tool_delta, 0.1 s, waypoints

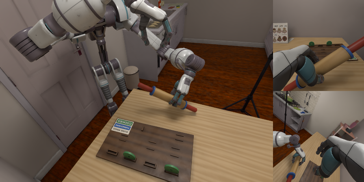R 52 243 608, 0 100 2, 95 1 -31, 48, tips 21 24 153, 34 93 155, 9 92 155. L 150 634 655, -49 87 5, 13 2 99, 47, tips 21 -25 153, 29 -91 154, 5 -92 154. Base. Camera 773, -7 64 77, 99 11 0

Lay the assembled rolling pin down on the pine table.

R501500500500500501501t500500500i501500500m500501499 L490501519497474504485t504465490i500524494m501514496 B500500501
